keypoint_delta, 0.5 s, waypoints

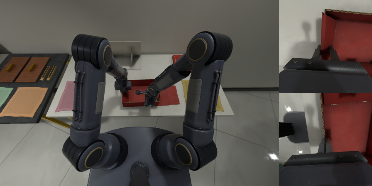R 45 719 328, -21 98 3, -3 -3 100, 2. L -114 718 420, 0 100 0, 100 0 3, 29. Base. Head 0 60. Camera 776, 0 87 50, 100 0 0

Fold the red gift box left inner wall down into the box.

R501501500499499495499499504 L495505500490501500509501500 B500500500 E500500
